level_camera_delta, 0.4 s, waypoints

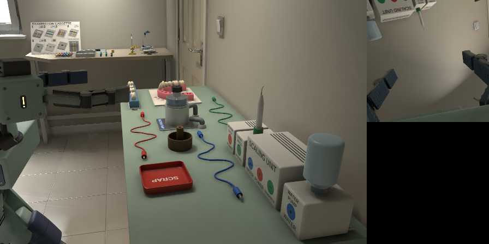R -139 141 564, 75 7 66, -66 -2 75, 138. Base. Camera 450, 0 35 94, 100 0 0

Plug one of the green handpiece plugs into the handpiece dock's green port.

R500500500 B570561510
